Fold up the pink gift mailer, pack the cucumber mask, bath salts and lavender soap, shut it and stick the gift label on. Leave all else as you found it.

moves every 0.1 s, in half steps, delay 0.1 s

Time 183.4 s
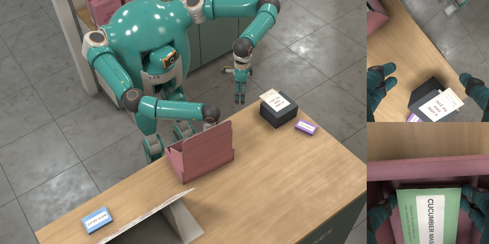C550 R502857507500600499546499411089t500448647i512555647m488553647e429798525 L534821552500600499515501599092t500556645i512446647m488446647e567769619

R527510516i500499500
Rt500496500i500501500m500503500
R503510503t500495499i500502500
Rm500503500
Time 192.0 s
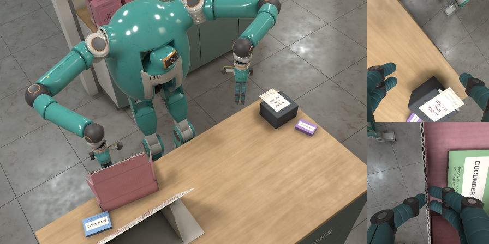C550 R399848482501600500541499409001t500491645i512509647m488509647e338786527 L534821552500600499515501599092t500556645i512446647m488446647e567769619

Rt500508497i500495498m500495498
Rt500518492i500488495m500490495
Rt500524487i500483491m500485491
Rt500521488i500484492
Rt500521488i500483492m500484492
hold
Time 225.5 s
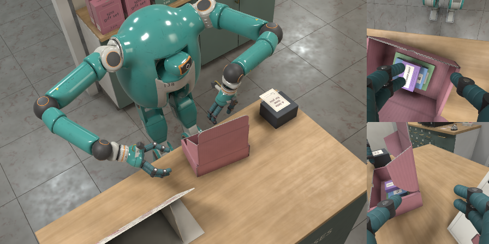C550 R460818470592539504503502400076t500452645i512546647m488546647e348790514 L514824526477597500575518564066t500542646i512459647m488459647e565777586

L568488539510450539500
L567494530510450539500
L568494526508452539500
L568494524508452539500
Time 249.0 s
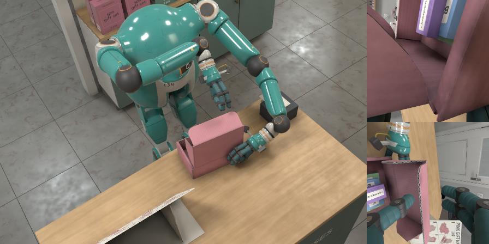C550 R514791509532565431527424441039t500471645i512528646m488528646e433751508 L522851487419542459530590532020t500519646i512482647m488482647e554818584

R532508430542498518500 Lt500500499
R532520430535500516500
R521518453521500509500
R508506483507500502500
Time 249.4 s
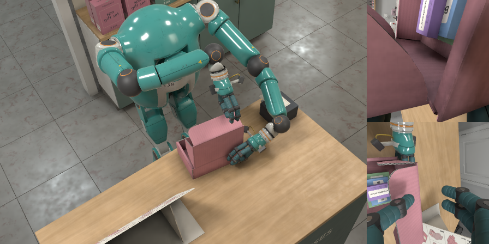C550 R520792495521586454536450422039t500471645i512528646m488528646e436756507 L522851487419542459530590532020t500519645i512482647m488482647e554818584

hold
hold
R497518505505500503500 Lt500500501
R493536512509500504500
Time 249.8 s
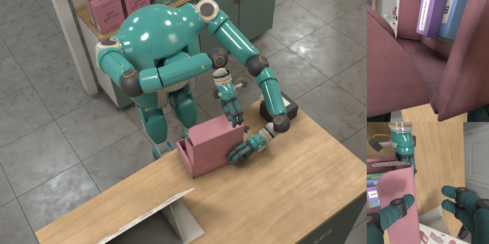C550 R521793493521588457537453420039t500471645i512528646m488528646e437756507 L522851487419542458530590532020t500519645i512482647m488482647e554818584

R487536524510502506500e496510493
R484528535510502506500e495504495 Le504496499
R483530537512500505500
R484532533514500505500t500497501
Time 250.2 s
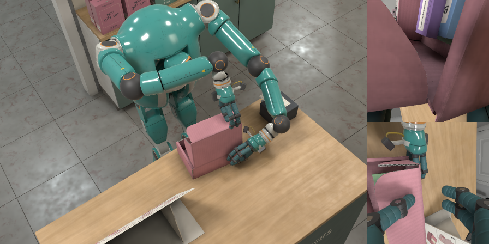C550 R519800499517592464538460417038t500473645i512528646m488528646e436759506 L522851487419542459530590532020t500519646i512482647m488482647e555818584

R487540530514500507500
R487542530512500505500
R487544530512500505500t500496501
R486544528510500506500
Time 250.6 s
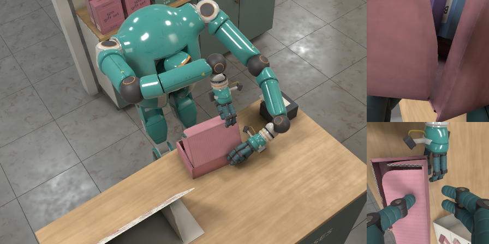C550 R515807506513595472540469413038t500473645i512528646m488528646e435763504 L522851487419542459530590532020t500519646i512482647m488482647e555817584

R488544526t500497501
R489544523
R488546526495500497500t500498501
R488546526490500494500
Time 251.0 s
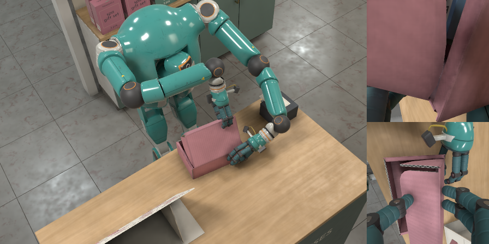C550 R513816512511597477541474412041t500470646i512528646m488528646e435767503 L522851487419542459530590532020t500519646i512482647m488482647e555817584

R491544521488500495500e497510497
R492540517486500493500t500500501
R495534514486500493500t500502499
R494532510488500495500t500507498i500497500m500498500 Lt500500499
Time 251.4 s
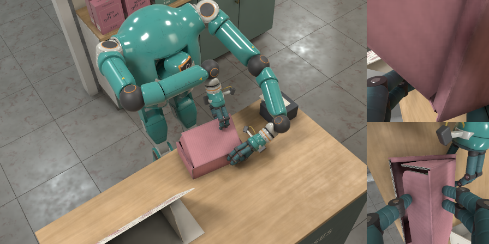C550 R510824517515594469539466415043t500468646i512528646m488528646e434770502 L522851487419542458530590532020t500519646i512482647m488482647e555817584

R496532507491500496500t500508498i500496500m500496500
R498534507491502496500i500496499
R498534507496502499500
R498530507502500501500m500498500
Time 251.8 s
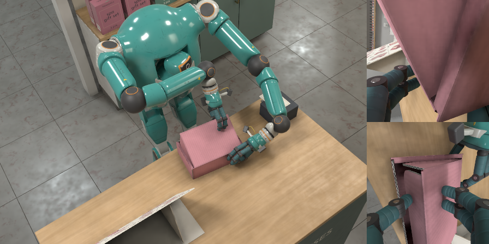C550 R509831519518591462538458418040t500469646i512527646m488527646e435772502 L522851487419542458530590532020t500519645i512482647m488482647e555817584

R499520502
Rt500505499i500500501m500499500 Lt500500501
Rt500504499
Rm500499500
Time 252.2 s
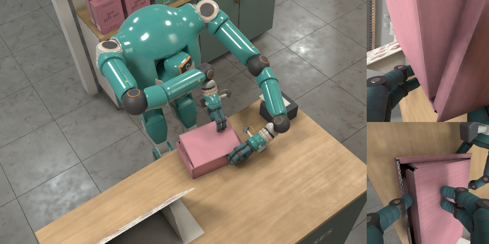C550 R509834521518591462538458417039t500470646i512526646m488526646e436774502 L522851487419542459530590532020t500519645i512482647m488482647e555817584

Rt500503499m500499500
Rm500499500
Rt500505499
Rt500506499i500499500
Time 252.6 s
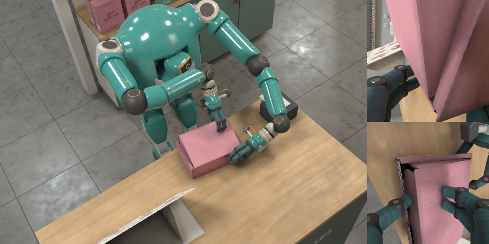C550 R509834521518591462538458417041t500469646i512527646m488527646e436774502 L522851487419542459530590532020t500519646i512482647m488482647e555817584

R500502498t500507499i500498500m500498500 Lt500504500i500497500m500496500
R494498508505500503500 Lt500508500i500494500m500493500
R486496520512500505500i500497499 L504498499t500509499m500494500
R484506525512498505500t500504499 L524484496500498500500t500507499
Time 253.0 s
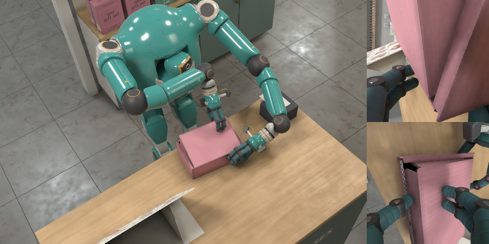C550 R508834522516592465538461416039t500472645i512528647m488528647e435774502 L522851487419542459530590532029t500524646i512478647m488478647e555817584

R487520522510498506500t500502499 L544462495500496500500t500502500
R492532517507500504500i500498500 L551428508t500498500
R497536511504500501500t500497501i500501501m500501500 L550404527
R498532507t500496501i500502501e500512500 L553412557500496498500e569470567
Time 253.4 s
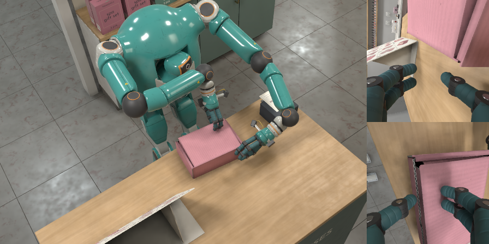C550 R505839526514595471540468414035t500475644i512527646m488527647e435777501 L531840488420542457530590532034t500527645i512476647m488476647e558813584

R499524502 L556438583498494499500e579484600
R500514500 L559464603498492499500e573494618
R500502500 L556478610497492497500
R493472504502500501500 L556480610497492497500
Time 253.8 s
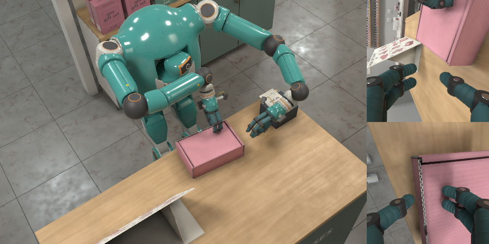C550 R505842527514595471540468414040t500471645i512529647m488528647e435779501 L544827506424543452530590533033t500526645i512476647m488476647e573808604

R483440506 L555482612497492497500
R471424493507504494500i500499500 L555480612497490497500e525476626
R458432473514508488500 L555484612499490496500e516468622
R446452441522510482500 L555492612499492496500e505466618
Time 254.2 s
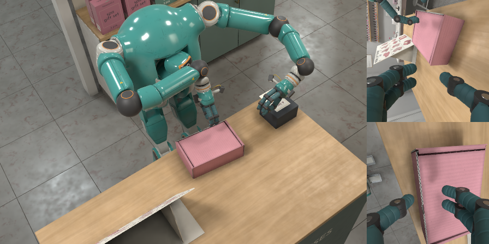C550 R500830527516595474538470412040t500471645i512528647m488528647e431774500 L556823531429545445531589533033t500526645i512476647m488476647e582805632

R440472416531514476500 L555500612497492497500e496466614
R438480408534516473500 L556506610497492497500e486462609
R436482409534516471500 L557514611497492497500e480456602
R438480408532516471500 L557514611497492497500
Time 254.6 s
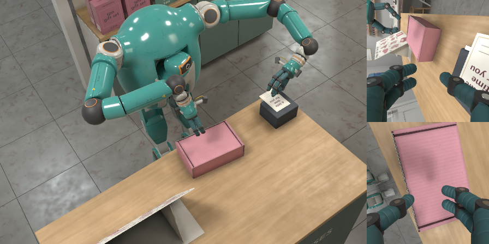C550 R488823510532594494524485404040t500471645i512528647m488528647e400776494 L569823555435546439531589534033t500526645i512476647m488476647e581797658

R438486408532516473500 L555520612499490496500
R446482419527514477500 L549514597499492496500
R452488432524512480500 L541516582500494498500e479446540
R463492443520510482500e468504514 L538514569498494499500e481460530
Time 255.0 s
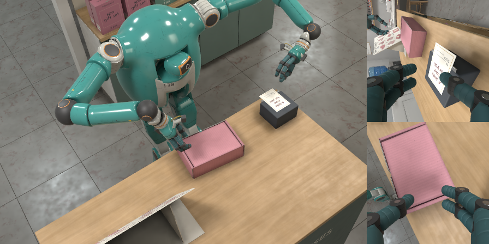C550 R475819492550586510512505401040t500471645i512528647m488528647e375780499 L580826577440547435532588534033t500526645i512476647m488476647e575785676

R477494467512506489500 L523508542e486482520
R492506492 L506510515e497502505
L502496500
R502498500
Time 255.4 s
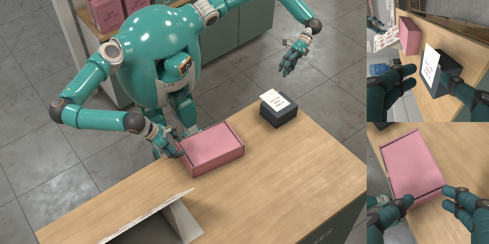C550 R471818486556581515509511401040t500471645i512528647m488528647e368781501 L584828585442547433532589534033t500526645i512476647m488476647e572780680

hold
hold
L500502500
L500504502
hold
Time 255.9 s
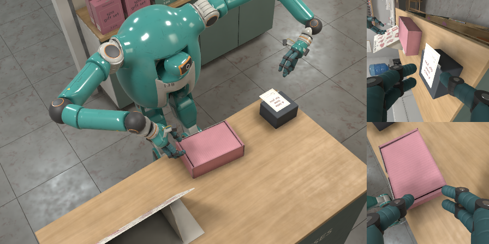C550 R472818486556581514509511401040t500471645i512528647m488528647e368780501 L584828585442547433532588534033t500526645i512476647m488476647e572780680

hold
L500504498499500502500i500501500m500501500
L489524490488500511500t500499500i500502500m500502500e498568509
L479548483476500520500t500493498i500506498m500506498e494632510
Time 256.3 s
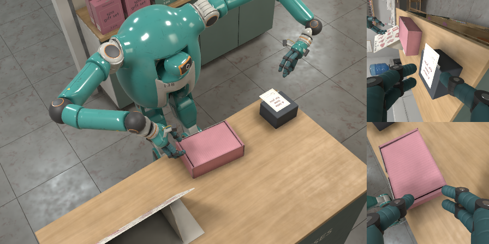C550 R472818486556581514509511401040t500471645i512528647m488528647e368780501 L584828585442546433531589534033t500526645i512476647m488476647e573781680

L473560476469500526500t500498500i500502500m500502500e484658500
L473558474471500526500t500493498i500506498m500506498e474648488
L470540472478500518500t500500501i500499501m500500501e475612482
L473526474488500509500t500497500i500502500m500502500e477576483
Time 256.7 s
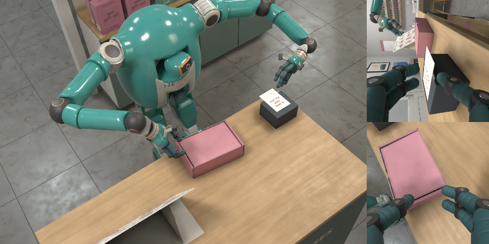C550 R472818486556582514509511401040t500471645i512528647m488528647e368780501 L578841580435518426513598513022t500520644i512481646m488481645e569812680

L477514475495500503500t500502501i500498501m500498501e482552486
L480510476t500502501e486540487
L480506476e487534489
L482502478e487530489
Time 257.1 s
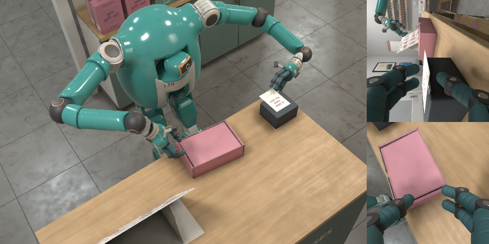C550 R472818486556582515509511401040t500471645i512528647m488528647e368780501 L573843574435514425510599509025t500522645i512480646m488480646e565825676

L489502488e492518494
hold
hold
hold
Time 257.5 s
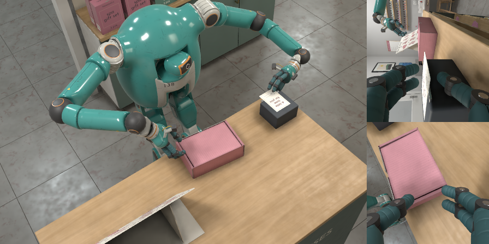C550 R472818486556581515509511401040t500471645i512528647m488528647e368780501 L571844572435514425510599510026t500522646i512479646m488479646e564829675

L500500500
hold
Rt500491500i500509500m500508500 Lt500495500i500505500m500504500
Rt500487500i500513500m500513500
Lt500495500i500505500m500504500
Lt500495500i500505500m500504500
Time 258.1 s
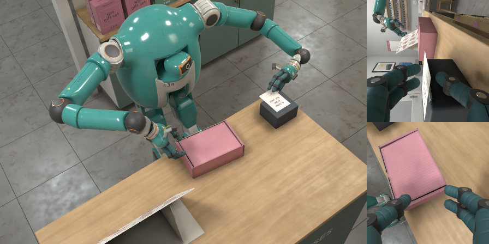C550 R472818486556581514509511401048t500467645i512532647m488532647e368780501 L571844572435514425510599510022t500520646i512481647m488481646e564829675

Lt500495500i500505500m500504500
Lt500495500i500505500m500504500
Lt500495500i500505500m500505500
Lt500495500i500505500m500505500
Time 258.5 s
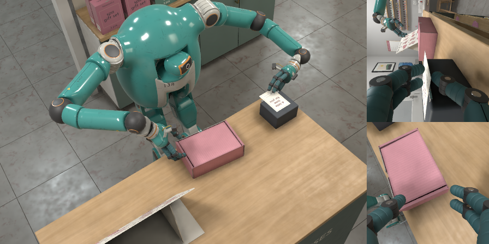C550 R472818486556581514509511401065t500459645i512540647m488541647e368780501 L571844572435514425510599510009t500513646i512488647m488486646e564829675

Lt500495500i500505500m500505500
Lt500495500i500505500m500505500
Lm500505500
Lt500498499i500502499m500501499
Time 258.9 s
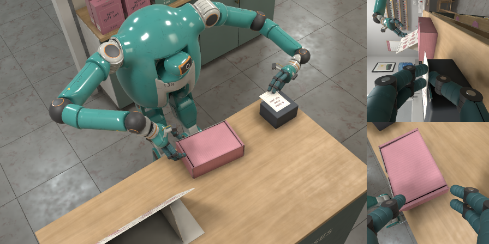C550 R472818486556581514509511401065t500458645i512540647m488541647e368780501 L571844572435514425510599510000t500508646i512492647m488491647e564829675

Lt500494496i500505497m500504497
Lt500490495i500508496m500507497
L500494502t500489495i500509496m500508497
L503484503
